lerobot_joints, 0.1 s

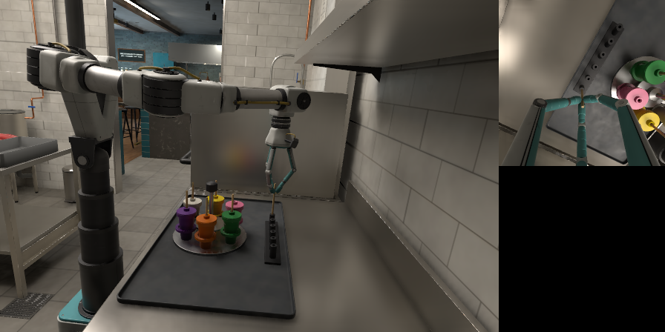R joints 83 23 -82 56 -99 91 31, 672 -105 137, 0 0 -100, -100 -2 0, 3, tips 0 -8 199, 8 5 199, -6 3 199. Torso joints 452. Base. Camera 639 -1026 462, -6 96 -26, 100 8 6
{"j1.pos": 83.2, "j2.pos": 22.6, "j3.pos": -81.9, "j4.pos": 55.6, "j5.pos": -98.7, "j6.pos": 90.7, "j7.pos": 31.4, "grip.pos": 2, "thumb_x.pos": 0.0, "thumb_y.pos": -7.5, "thumb_z.pos": 199.2, "index_x.pos": 7.9, "index_y.pos": 4.7, "index_z.pos": 199.1, "middle_x.pos": -6.4, "middle_y.pos": 3.4, "middle_z.pos": 199.2, "t1.pos": 452.0, "forward.pos": 0.0, "left.pos": 0.0, "turn_left.pos": 0.0}

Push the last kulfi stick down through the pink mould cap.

{"j1.pos": 84.7, "j2.pos": 22.7, "j3.pos": -81.5, "j4.pos": 55.9, "j5.pos": -98.1, "j6.pos": 92.3, "j7.pos": 31.6, "grip.pos": 0, "thumb_x.pos": 0.0, "thumb_y.pos": -6.6, "thumb_z.pos": 198.7, "index_x.pos": 5.0, "index_y.pos": 3.0, "index_z.pos": 197.9, "middle_x.pos": -4.4, "middle_y.pos": 2.7, "middle_z.pos": 198.5, "t1.pos": 452.0, "forward.pos": 0.0, "left.pos": 0.0, "turn_left.pos": 0.0}
